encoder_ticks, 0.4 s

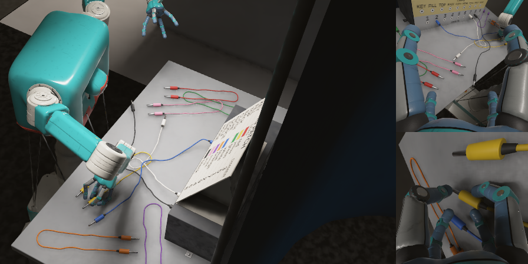R joints 90 54 -123 128 91 -85 73, 229 -364 23, -36 -60 -71, 87 6 -49, 39, tips 0 -27 123, 26 0 122, 0 26 123, -26 0 123. L joints 80 136 -92 133 -4 50 -118, 292 350 298, 42 -82 -39, -23 -51 83, 126, tips 0 73 123, 73 0 123, 0 -73 123, -73 0 123. Torso joints 465. Base. Camera 590 -1265 1513, -2 67 -74, 98 18 13
3072,2660,645,3499,3082,1079,2884,39,0,-27,123,26,0,122,0,26,123,-26,0,123,2955,3596,1000,3558,2008,2615,701,126,0,73,123,73,0,123,0,-73,123,-73,0,123,465,0,0,2048

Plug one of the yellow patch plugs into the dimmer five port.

3071,2656,647,3499,3084,1080,2887,18,0,-15,123,15,0,123,0,15,123,-14,0,123,2956,3596,1000,3558,2008,2614,701,126,0,73,123,73,0,123,0,-73,123,-73,0,123,465,0,0,2048
